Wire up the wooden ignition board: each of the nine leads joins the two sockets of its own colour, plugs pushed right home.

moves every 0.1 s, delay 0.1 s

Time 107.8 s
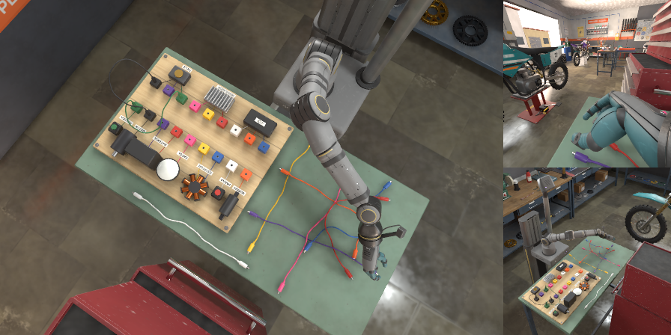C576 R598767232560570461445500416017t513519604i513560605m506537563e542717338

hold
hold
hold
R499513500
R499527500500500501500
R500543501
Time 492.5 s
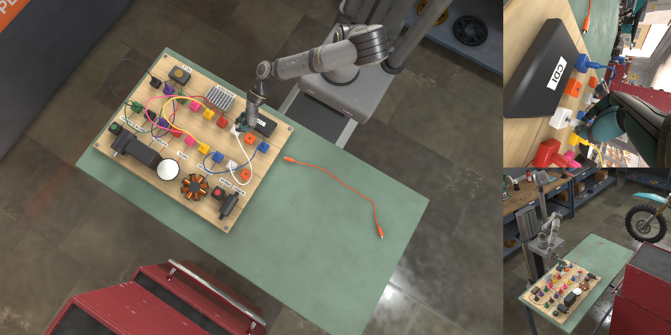C576 R491778351427567489521507403001t515530604i513551605m505538553e576692371

R499504502500492500500
R498505503500485500500
R498505503500478500500t500511497i502488496
R497505504500476500500t500513496i502486495
R497505504500474499500t501515495i503484494
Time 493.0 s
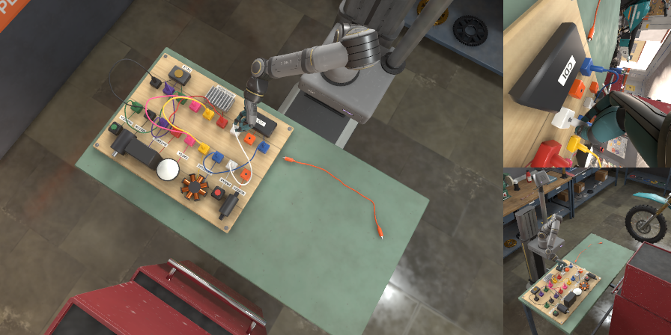C576 R490779352429567478536507407001t514531604i513551605m505538553e572694370

R497505504500474499500t501517494i503482493
R497504504501475499500t502518493i504480492e470518494
R497504503501479499500t503519492i504479491
R498504502501492500500
R499504500500506500500
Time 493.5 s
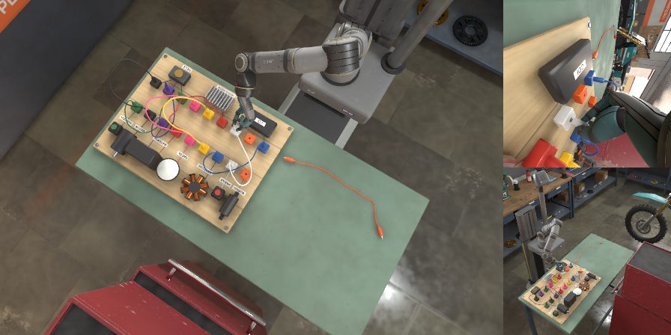C576 R490779352440567456564507423000t513532604i513551605m505538553e560699369

R501504499500517500500
R501505498501523500500
R501505498501525499500
R501505498501526499500
R501505498501526499500e528492501
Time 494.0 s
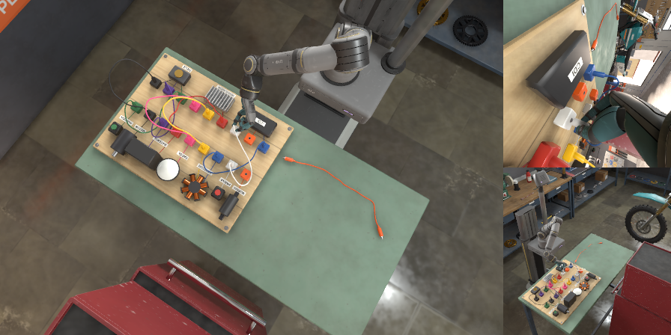C576 R490780352432567471545507411000t513532604i513551605m505538553e566696369

R500505499501524500500
R499505500501511500500
R499504502501497500500
R498504503501491499500
hold
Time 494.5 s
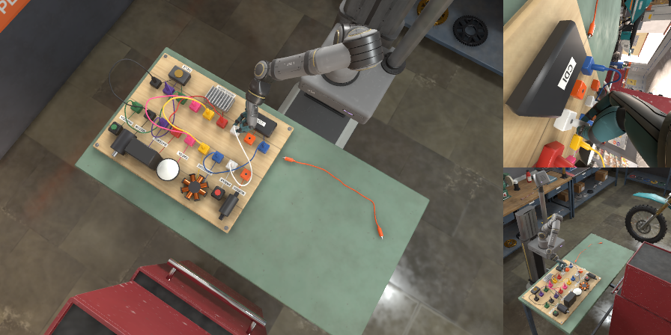C576 R491780352427567483529507404000t512532604i513551605m505538553e573694370

hold
hold
hold
R497505502501492500500t505521490i505476489
R497506503501485500500t506527486i506470484
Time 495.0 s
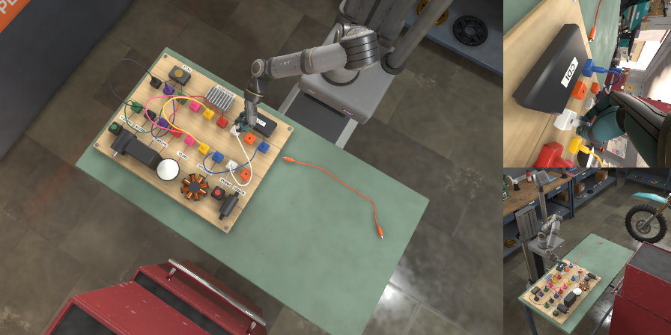C576 R491780352429567480533507406000t512532604i513551605m505538553e571694370

R496506503501478500500t506528485i507469483
R496506503501475499500
R496507503501474499500
R496507503501477499500
R498507502501490499500e486511495
